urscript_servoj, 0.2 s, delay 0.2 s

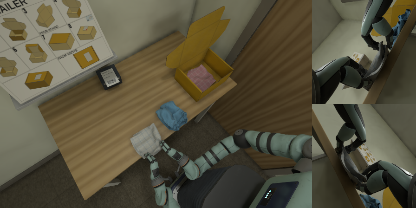R joints 35 10 -82 75 -42 -97 125, 461 23 19, 88 -11 -46, 47 24 85, 17, tips 13 27 104, 18 60 106, 3 54 105. L joints -5 0 -10 90 -36 25 6, 477 125 20, 88 -13 -45, -38 37 -85, 2, tips 14 -28 106, 20 -43 106, 3 -42 106. Torso joints 266. Base. Camera 384 190 897, 28 -31 -91, -70 -72 3
servoj([0.6179, 0.1799, -1.4263, 1.3176, -0.7270, -1.6896, 2.1859]) # right
rq_move(201) # right
set_thumb([0.013, 0.027, 0.104]) # right
set_index([0.018, 0.060, 0.106]) # right
set_middle([0.003, 0.054, 0.105]) # right
servoj([-0.0793, 0.0055, -0.1745, 1.5701, -0.6313, 0.4297, 0.1064]) # left
rq_move(250) # left
set_thumb([0.014, -0.028, 0.106]) # left
set_index([0.020, -0.043, 0.106]) # left
set_middle([0.003, -0.042, 0.106]) # left
set_torso([0.266])
set_base([0.000, 0.000, 0.0000])

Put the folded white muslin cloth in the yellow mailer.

servoj([0.6221, 0.1659, -1.4231, 1.3041, -0.7268, -1.6867, 2.1825]) # right
rq_move(166) # right
set_thumb([0.013, 0.019, 0.104]) # right
set_index([0.018, 0.058, 0.105]) # right
set_middle([0.004, 0.064, 0.105]) # right
rq_move(255) # left
set_thumb([0.014, -0.048, 0.099]) # left
set_index([0.017, -0.031, 0.101]) # left
set_middle([0.004, -0.035, 0.102]) # left
set_base([0.000, 0.000, 0.0002])
